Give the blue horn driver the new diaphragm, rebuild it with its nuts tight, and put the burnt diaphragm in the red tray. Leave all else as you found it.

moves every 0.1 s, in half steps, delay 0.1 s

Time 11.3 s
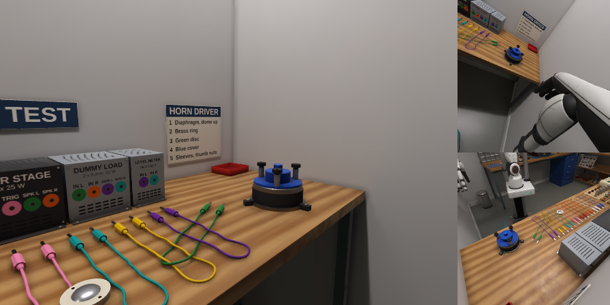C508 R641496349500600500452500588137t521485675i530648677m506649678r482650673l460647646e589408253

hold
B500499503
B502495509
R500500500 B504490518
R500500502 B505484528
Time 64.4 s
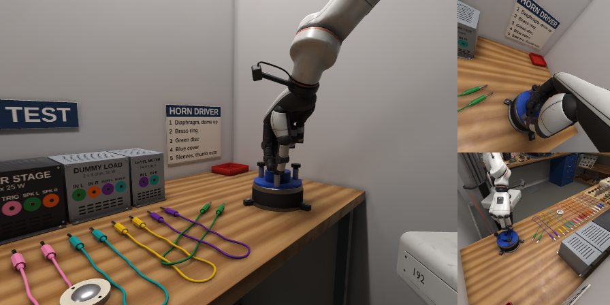C508 R532529409500600500483500599020t522545677i534586678m509588678r486561580l469559572e597407311

R500500500501544499500t500495500i499507500m500505500r500499502l501498503
R500498500500560497500i499508500r500499505l501496504
R500500500499580499500i500505500r500498505l501498507
R499502501499594499500t499499500i500501500r500498509l500499505
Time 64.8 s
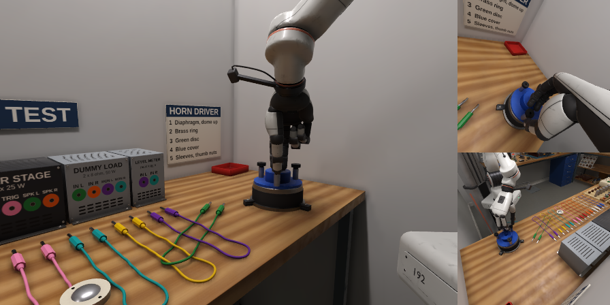C508 R533529409499600500531500595031t522541676i533593678m509592678r486559583l469556576e592407317

R499502501499602499500
R497500500499610499500r500499507l500500502
R499502499497612497500r500500503l501500502
R499504499496612498500r500500502l501500502
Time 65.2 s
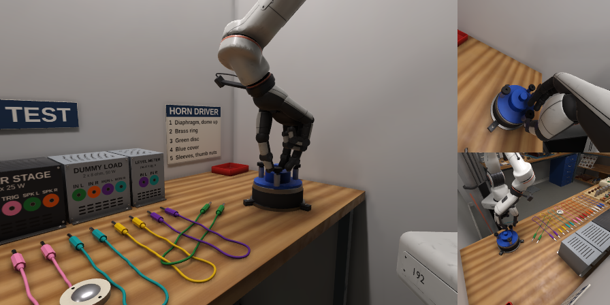C508 R533528409499600501584500554032t521540676i534594678m509593678r486557591l469556580e576411330

R500504500497614500500l501500503
R500502500497614500500
R501502499499616501500
R501502499499614501500l500500501
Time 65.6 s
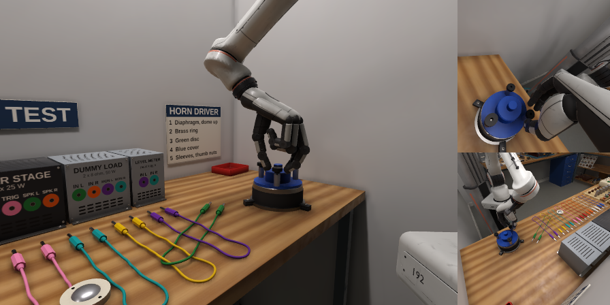C508 R532529409501600501592500460032t521540676i534593678m509593678r486557593l470556584e563420346

R501500499497612503500
R501500501498614504500
R501498501500612506500
R501496501500596506500
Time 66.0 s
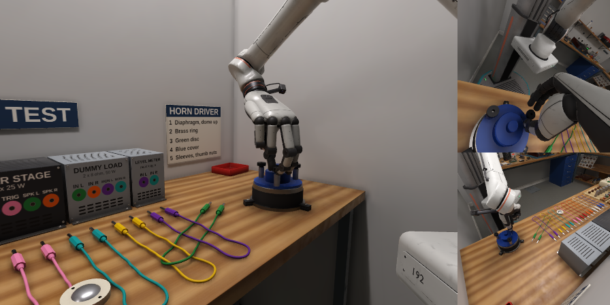C508 R532529409502600500529500404032t521540676i534593678m509593678r486557593l470556585e566425358

R501496499498552504500
hold
R500500500501500504500
hold
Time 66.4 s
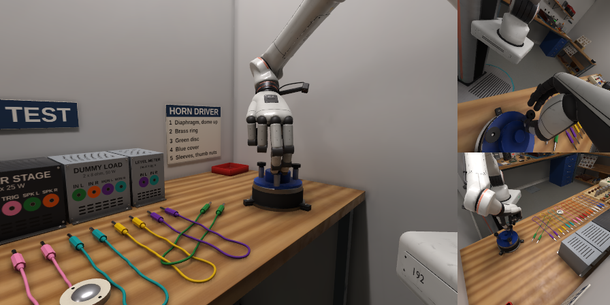C508 R532529409501600499495499400032t521540676i534593678m509593678r486557593l470556585e571424359

hold
R500498500t500503500i500496500m500495500
R501498501t500509500i500490500
Rt500509500i500494500m500495500
